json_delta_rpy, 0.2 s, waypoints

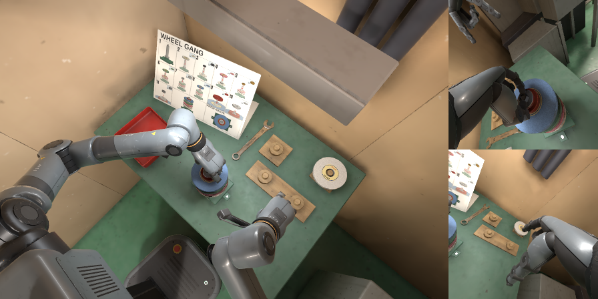R 494 -99 311, 1 1 -100, 100 0 1, 71, tips 17 -13 122, 29 105 124, 6 44 75, -13 40 66. L 477 131 184, -1 1 -100, -12 99 1, 5, tips 16 -30 107, 25 -61 108, 6 -44 69, -13 -40 61. Base. Camera 352 -91 1076, 22 26 -94, 72 -69 -2

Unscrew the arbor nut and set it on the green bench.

{"right": {"position": {"x": 0.2, "y": 0.2, "z": -0.1}, "rotation": {"roll": -0.1, "pitch": 0.0, "yaw": 0.0}, "thumb": {"thumb_x": -0.1, "thumb_y": 0.3, "thumb_z": 0.1}, "index": {"index_x": 0.1, "index_y": 0.0, "index_z": 0.0}, "middle": {"middle_x": 0.0, "middle_y": 0.0, "middle_z": -0.1}, "ring": {"ring_x": 0.1, "ring_y": 0.0, "ring_z": -0.1}}, "left": {"position": {"x": -0.6, "y": 2.1, "z": -1.1}, "rotation": {"roll": -0.2, "pitch": -0.5, "yaw": 28.5}, "grip": 0.00, "thumb": {"thumb_x": 2.0, "thumb_y": -9.0, "thumb_z": -3.0}, "index": {"index_x": -1.0, "index_y": 10.0, "index_z": -5.0}, "middle": {"middle_x": 0.0, "middle_y": 0.0, "middle_z": -2.2}, "ring": {"ring_x": 0.0, "ring_y": 0.0, "ring_z": -2.2}}, "base": {"forward": 0.1, "left": 0.0, "turn_left": 0.0}}
